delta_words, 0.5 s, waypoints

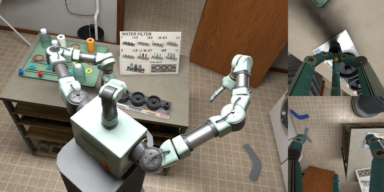R 521 1001 839, 0 100 0, -79 0 62, 142, tips 0 -82 147, 71 41 147, -71 41 147. L -101 1241 1056, 5 100 1, 26 -2 96, 10, tips 0 12 147, 13 -7 146, -11 -7 146. Base. Camera 1321, 7 78 63, 100 -9 0

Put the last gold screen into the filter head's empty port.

R left 1 away 1 tipaway 0 L down 12 close 10t500492496i490507494m510506494 B500500500
